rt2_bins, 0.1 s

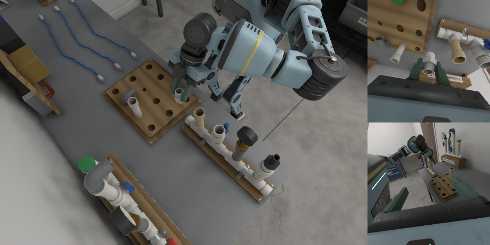R 393 -231 1147, 20 96 -18, 98 -20 -1, 110. L 539 249 1034, 42 4 -91, -10 100 0, 32. Base. Camera 754 592 1637, -24 -38 -89, -79 61 -5

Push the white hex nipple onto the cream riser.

0 128 128 128 128 128 128 0 124 144 134 128 128 128 255 128 128 128
